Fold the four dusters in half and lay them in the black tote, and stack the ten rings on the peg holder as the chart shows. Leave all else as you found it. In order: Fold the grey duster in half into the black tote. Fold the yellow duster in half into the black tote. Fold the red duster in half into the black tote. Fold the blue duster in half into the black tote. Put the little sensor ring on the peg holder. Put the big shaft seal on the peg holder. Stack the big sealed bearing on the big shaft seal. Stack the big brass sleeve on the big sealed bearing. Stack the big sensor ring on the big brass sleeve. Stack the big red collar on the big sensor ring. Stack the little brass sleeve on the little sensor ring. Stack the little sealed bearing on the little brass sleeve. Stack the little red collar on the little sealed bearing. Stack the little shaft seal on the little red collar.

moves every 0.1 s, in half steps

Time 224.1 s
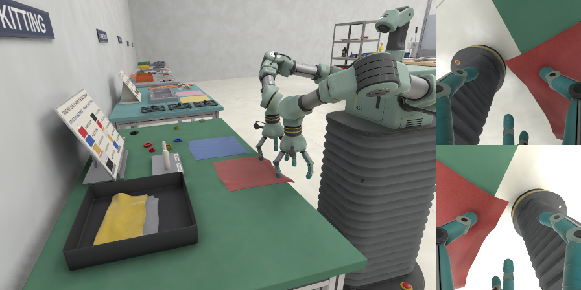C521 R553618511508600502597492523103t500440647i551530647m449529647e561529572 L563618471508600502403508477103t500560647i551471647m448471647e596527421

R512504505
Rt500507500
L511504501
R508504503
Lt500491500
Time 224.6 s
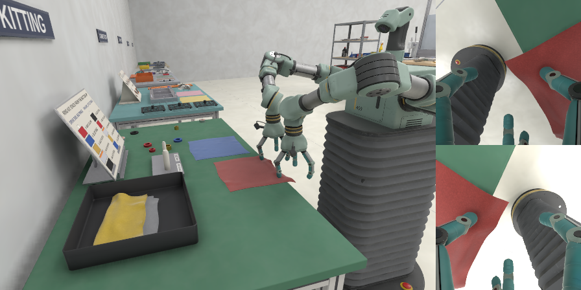C521 R553618511508600502597491523102t500440647i551530647m449529647e561529572 L564618472508600502403508477103t500560647i551471647m448471647e597526420

hold
R508502503 L508504501
R508500503500500500500t500506501 L508502501500500500500t500493500
R505498503500500506500 L506500500498500504500
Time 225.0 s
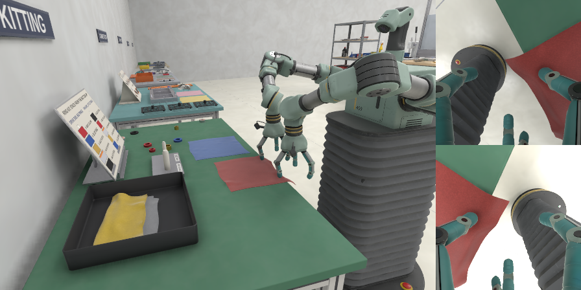C521 R554618511508600502597492523101t500442647i551530647m449529647e561529573 L564618472508600502403508477101t500558647i551471647m448471647e597526420

R503498503499500511500t500504501 L504500499498500510500
R498500501498500515500 L502500499495500515500t500498500
R497502500494500524500t500497500 L499502498496500522500t500503500
R496506501494502529500t500495499 L497506500492500528500t500506500
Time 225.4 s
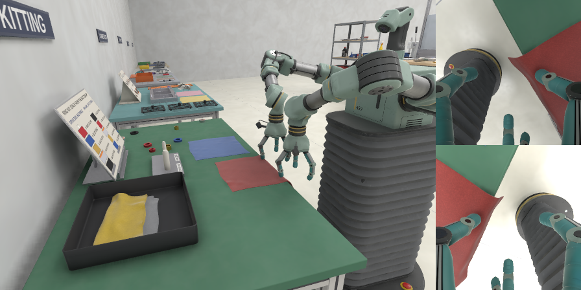C521 R553619511498600500597502523099t500445648i551530647m449529647e561527573 L564619471498600499403498477098t500554647i551471647m448471647e597525420

R496512501492500533500 L496512498494500532500t500506500
R496516498492500533500 L497516500492500533500
R496518498491500535500t500499500 L497518500491500535500
R496520498491500535500 L497518500492502536500
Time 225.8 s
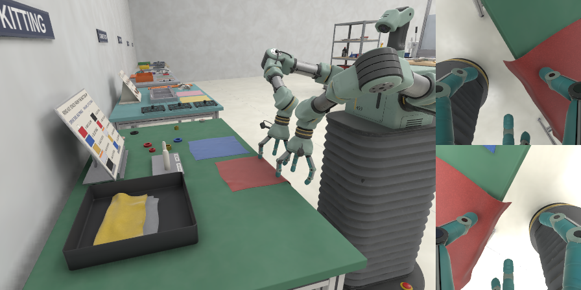C521 R551622511477597495595524522102t500441647i551530647m449529647e561526573 L562622471478597494405477478102t500559647i551471647m448471647e597524421

R496520498492500536500 L496520498492500536500
R496520498493500535500 L496520498493500535500
R495520497493500535500 L496520498491500535500e478524527
R493518498492500533500e494522468 L494518500492500533500e478524530
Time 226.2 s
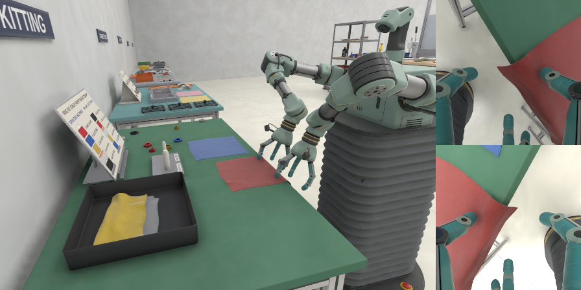C521 R549626510456589491587545520102t500440647i551530647m449529647e560529569 L560626470456589489413455480102t500559647i551471647m448471647e594527424

R493516498491500529500e495522470 L494516502494500529500
R493514498494500524500 L493514501495500525500e481514533
R493510498496500517500 L492510499496500520500e481490554
R492506497498500513500 L490508498e487482549
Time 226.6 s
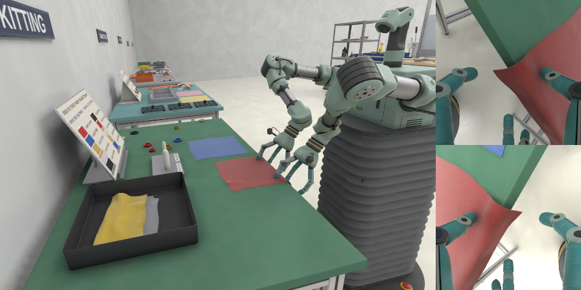C521 R547629510442581487579559518102t500440647i551530647m449529647e560532563 L558629470442580487422441481103t500560647i551471647m448471647e591529431

R490504498 L489502496497500505500e493492522
R487504498 L488502495498500501500e499508493
R485500498 L488502495e501516480
R483500496 L485502495e503518479
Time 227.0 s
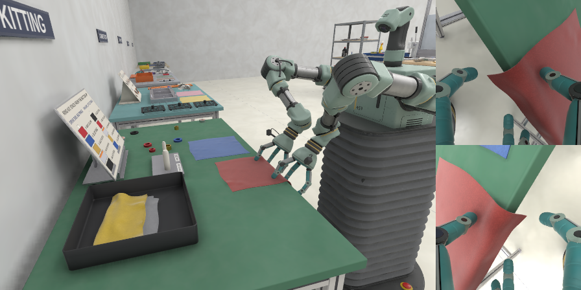C521 R545629509440579486577562518102t500440647i551530647m449529647e559534562 L556629469440579486423438482103t500560647i551471647m448471647e590528433

R483500496 L483500496e504518478
R483500496 L483500496e504518478
R485500498 L483500496e504518478
R487500498 L486500496e504518478
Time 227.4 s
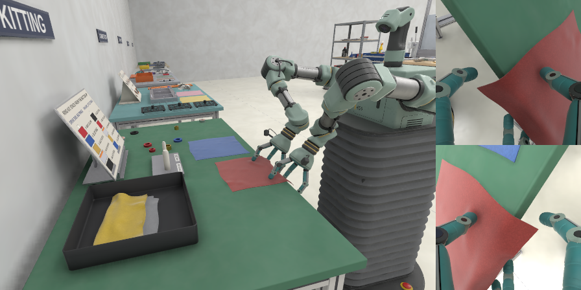C521 R542629508439578487576562518102t500440647i551530647m449529647e559534563 L553629469440579486423438482103t500560647i551471647m448471647e591531430

R492500499 L492500497e504518478
R494500500 L496500498e502516485
hold
hold
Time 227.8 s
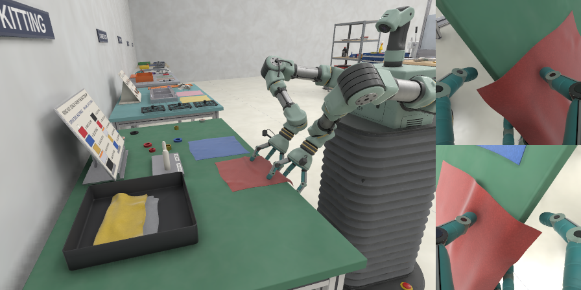C521 R540629508440579487577562518103t500440647i551530647m449529647e559534564 L552629468440579486423438482103t500560647i551471647m448471647e591533427

hold
hold
R502494499500498500500t500504500i498499500m502499500 L499494498500500500500t500495500i498501500m502501500
R500488497498498501500t500506500i496497500m504498500 L497490500501500502500t500493500i496502500m504502500
R500486497 L498488501t500494500i496503500m504502500
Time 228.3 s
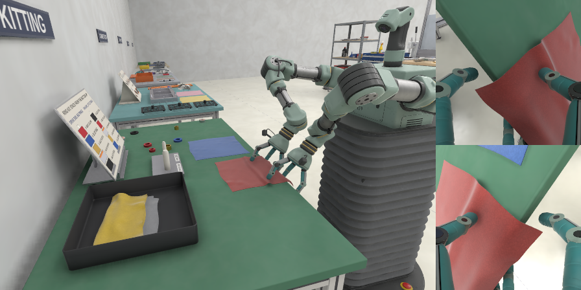C521 R540629508440578486576562518099t500442647i550529647m451529647e559533564 L551629468439578486424438482098t500557647i550471647m450471647e591533427

R503488500i496497500m504497500 L504490502t500497500i496503500m505502500
R506490500t500502500i496498500m504497500 L507490502i496503500m504502500
R507492502i496498500m504497500 Lt500499500i495502500m504503500
R506492500t500502500i495498500m504498500 L504492502t500498500i495502500m504503500
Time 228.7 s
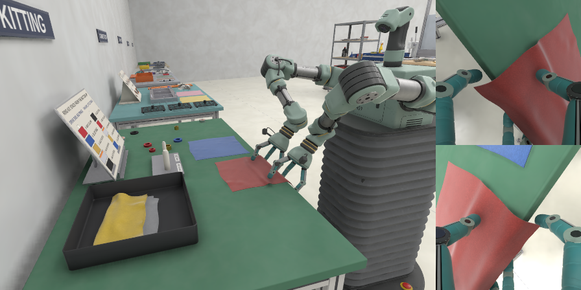C521 R540627508439578486576562518089t500446647i545526647m455525647e560532564 L551627468439578486424438482089t500554646i545475647m455474647e592532427

R504492502t500503500i496498500m504498500 L504492502t500496500i495502500m504503500
R504492502t500504500i496498500m504498500 L504490502t500495500i496503500m505502500
R507492502t500505500i496497500m504498500 L506490500t500495500i496503500m505502500
R507492502t500505500i496497500m504498500 L507490502t500495500i496503500m504502500
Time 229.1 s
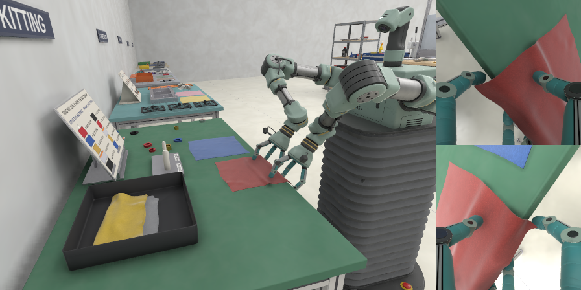C521 R541626508439578486576562518079t500450647i540523647m460523647e560532564 L552626468439578486424438482077t500548646i539478647m460477647e592531427

R507490502t500505500i496497500m504498500 L507492502t500495500i496502500m504503500
R507490502t500505500i496498500m504498500 L507492502t500495500i496502500m504503500
R507490502t500505500i495498500m504497500 L507492502t500495500i496502500m504503500
R507492502t500505500i495498500m504497500 L510490502t500495500i496502500m504502500
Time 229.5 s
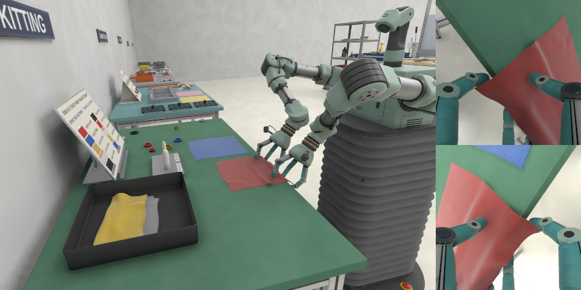C521 R542625508439578485576562518068t500457647i536520647m464521647e560531565 L553625469439578486424438482066t500542647i535480647m465480647e592530427

R507492502t500505500i496497500m505497500 L510490502t500495500i496502500m505502500
R510492502t500505500i496497500m505498500 L510492502t500495500i496502500m505502500
R510490502t500505500i496497500m505498500 L507492502t500495500i496503500m504503500
R508490501t500505500i495498500m505497500 L507492502t500495500i496503500m504503500
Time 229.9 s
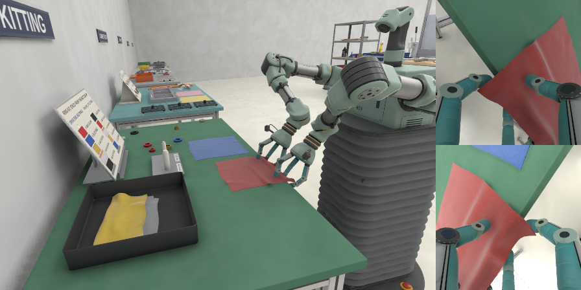C521 R543624509439578486576562518055t500463647i531517647m470518647e560530565 L554624469439578486424438482054t500536647i530483647m470482647e592529427

R507492502t500505500i495498500m505497500 L507490502t500495500i496502500m504503500
R507492502t500505500i495498500m505497500 L508492501t500495500i495502500m505502500
R508492503t500505500i496497500m505497500 L508492501t500495500i495502500m505502500
R508490503t500505500i496497500m505497500 L507492502t500495500i496503500m504502500
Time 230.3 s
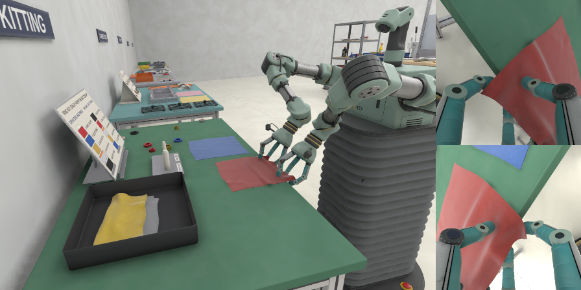C521 R544623509439578485576562518043t500469647i525515647m475514647e561529565 L555623469439578486424438482042t500529646i525485647m475485647e593528427

R507492502t500505500i496497500m505497500 L507490502t500495500i496503500m504503500
R504492502t500505500i495497500m505497500 L505490503t500495500i496503500m504503500
R503492500t500505500i495497500m505497500 L504492502t500495500i495502500m504503500
R503490500t500505500i495497500m505497500 L504492502t500495500i495502500m505503500
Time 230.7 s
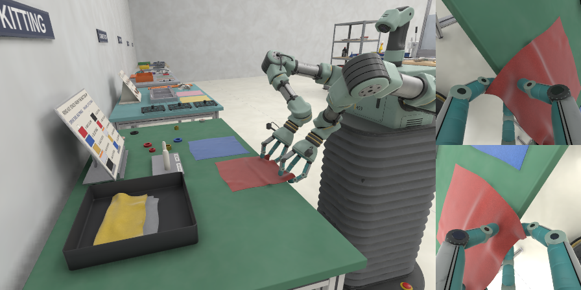C521 R545622509439578485576562518030t500476647i520511647m481511647e561528565 L556622469439578486424438482030t500523646i520489647m480488647e593527427

R503492500t500505500i495497500m505497500 L503492500t500495500i495502500m505502500
R504492502t500505500i495497500m505497500 L503492500t500495500i496503500m505502500
R504492502t500505500i495497500m505497500 L503492500t500495500i496503500m505503500
Rt500505500i495497500m505497500 L504492502t500495500i495503500m505503500
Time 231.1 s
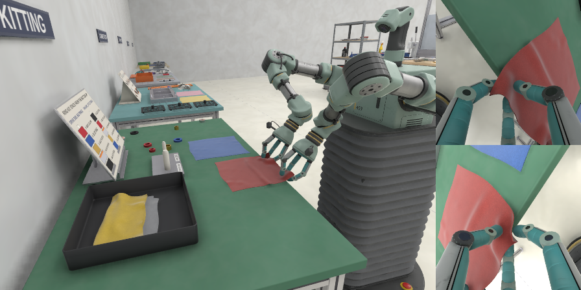C521 R545620509439578486576562518017t500482647i514508647m487508647e561527565 L556621469439578486424438482018t500517646i515491647m485491647e593526426

R503494500t500505500i495497500m505497500 Lt500495500i495503500m505503500
R504496502t500505500i495497500m505497500 L504496502t500495500i495503500m505503500
Rt500505500i495497499m506497499 L504498502t500495500i495503500m505503500e500498506
R506500500t500505500i494497499m506497499 Lt500495500i495503500m505503500
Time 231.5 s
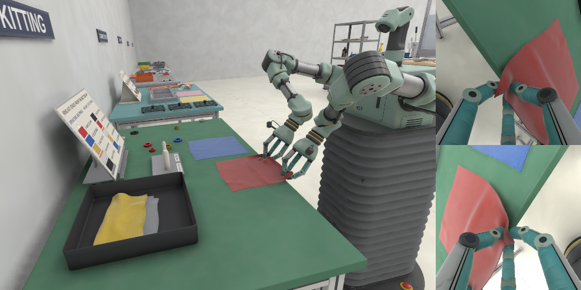C521 R545620509439578486576562518005t500488647i509505647m492505648e561526565 L556620469439578486424438482005t500511647i510495647m491495647e594526427

R506500500t500506500i494497499m506496499 L504500502t500495500i495503499m505503499
Rt500507499i493497499m507496499 Lt500494499i494504499m506504499
Rt500503498i496498498m504497498 L504500499t500498499i493505498m506504499
Rt500511495i487492493m513492492 Li496503498m507504499
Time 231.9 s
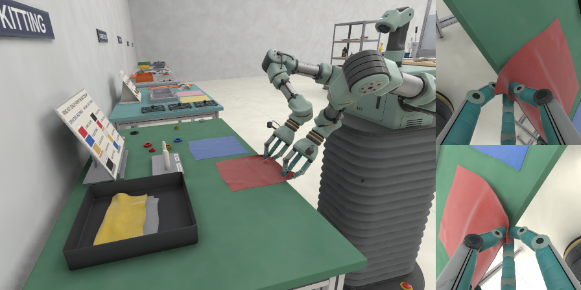C521 R546620509439578486576562518004t500489649i509505649m492505650e561527565 L557620470439578486424438482002t500510648i508494649m493496649e593525427

Rt500517491i479488486m521487485 Lt500492496i491506494m508505495
Rt500522488i474485481m526485480 L503498500t500485493i484510489m515509489
Rm526485481 Lt500479489i477514483m521513483
Ri475485482 Lt500479488i476514482m522514482
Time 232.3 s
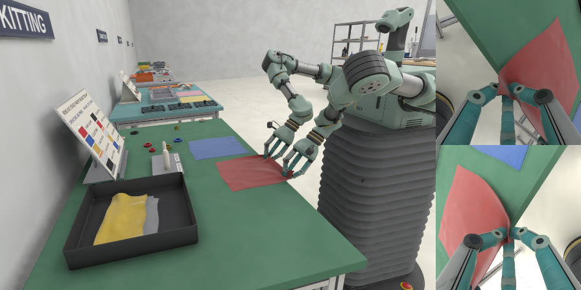C521 R546620509439578486576562518002t500490648i508505649m493505649e561527565 L557620470439578486424438482000t500509648i506495648m495496648e593525427

Lt500480489i477514483
hold
hold
hold
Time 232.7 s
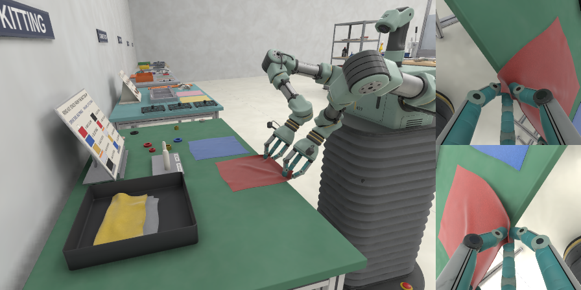C521 R546620509439578486576562518002t500490648i508505649m493505649e561527565 L557620470439578486424438482000t500508647i506495648m495496648e593526427

hold
hold
hold
hold
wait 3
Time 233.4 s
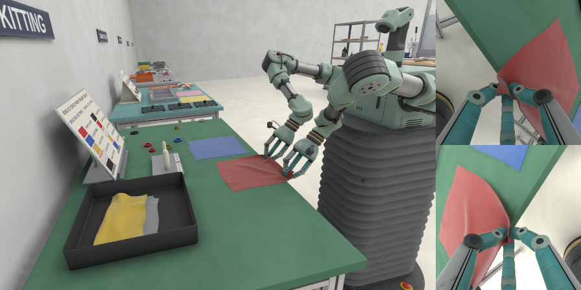C521 R546620509439578486576562518002t500490648i508505649m493505649e561527565 L557620470439578486424438482000t500508647i506495648m496495648e593526427

hold
hold
hold
hold
